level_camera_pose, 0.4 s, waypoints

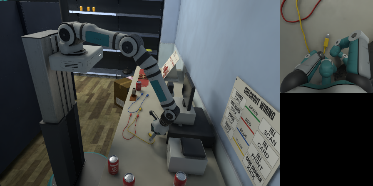R 126 730 832, -30 91 30, 93 34 -12, 48, tips 0 29 100, 25 -8 108, 23 30 146, 17 -23 68, -37 -12 147. Base. Camera 760, 2 46 89, 100 -5 0
R531683458470591530593534488048t500500500i500500500m500500500r500500500l500500500 B500500500

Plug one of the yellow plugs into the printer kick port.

R532683458471590533592535484050t500503491r500500502
